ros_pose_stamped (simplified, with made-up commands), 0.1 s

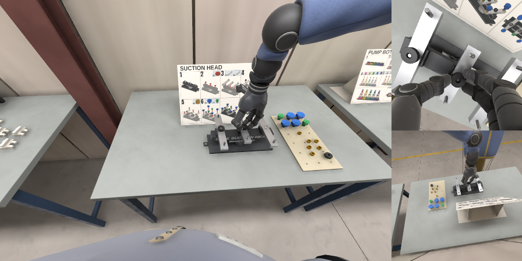R 578 -130 126, 1 -1 -100, 62 -79 1, 19, tips 0 -21 176, 15 20 178, -15 21 178. Base. Camera 133 7 576, 65 11 -76, 16 -99 0
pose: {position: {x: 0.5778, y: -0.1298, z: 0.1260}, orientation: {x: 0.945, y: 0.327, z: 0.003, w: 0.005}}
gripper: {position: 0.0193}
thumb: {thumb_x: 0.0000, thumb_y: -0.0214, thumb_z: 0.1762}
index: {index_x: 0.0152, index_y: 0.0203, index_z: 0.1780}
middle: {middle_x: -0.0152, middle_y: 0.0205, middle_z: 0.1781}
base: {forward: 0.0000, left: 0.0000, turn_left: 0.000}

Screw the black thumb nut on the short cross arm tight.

pose: {position: {x: 0.5786, y: -0.1290, z: 0.1257}, orientation: {x: 0.992, y: 0.123, z: 0.001, w: 0.005}}
gripper: {position: 0.0045}
thumb: {thumb_x: 0.0000, thumb_y: -0.0142, thumb_z: 0.1736}
index: {index_x: 0.0152, index_y: 0.0142, index_z: 0.1761}
middle: {middle_x: -0.0152, middle_y: 0.0125, middle_z: 0.1755}
base: {forward: -0.0001, left: 0.0000, turn_left: 0.000}
